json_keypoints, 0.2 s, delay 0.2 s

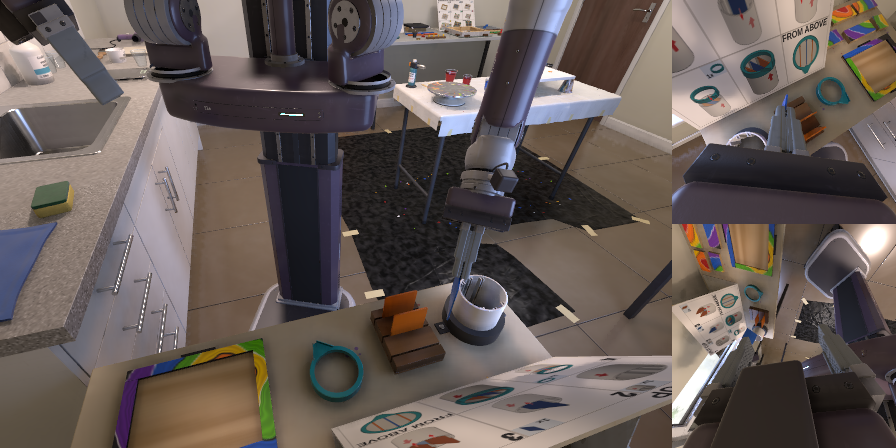R 346 -116 430, -2 41 -91, -69 -67 -28, 94. L 346 387 187, 64 -14 -76, -22 -98 -1, 1. Base. Camera 733 248 567, -77 -12 -63, -16 99 1
{"right": {"points": [348.3, -164.8, 539.7, 385.6, -77.9, 446.4, 306.9, -153.8, 414.0]}, "left": {"points": [269.8, 403.1, 278.3, 343.7, 376.3, 187.0, 348.3, 397.0, 187.1]}, "base": [0.0, 0.0, 0.000]}

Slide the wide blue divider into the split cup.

{"right": {"points": [348.0, -165.1, 539.7, 385.5, -78.2, 446.5, 306.8, -154.0, 413.9]}, "left": {"points": [240.8, 391.7, 277.2, 318.5, 405.5, 186.2, 312.6, 424.6, 186.3]}, "base": [-0.1, -0.1, 0.000]}
